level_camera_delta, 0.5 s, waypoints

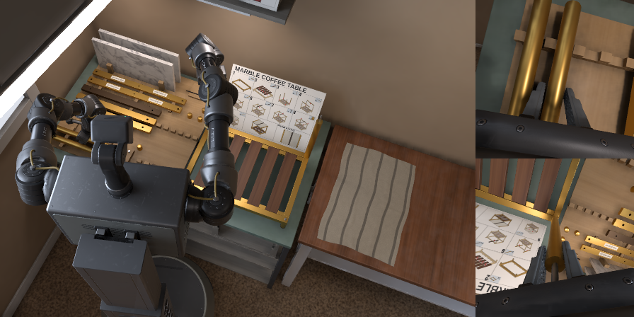R -23 1535 1174, 0 100 0, -98 0 -21, 25. L -582 1817 1105, -40 91 15, 35 0 94, 31. Base. Camera 1849, 5 87 49, 100 -5 0

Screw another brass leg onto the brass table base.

R499500501501624500488 L499500500500500500469 B500500500
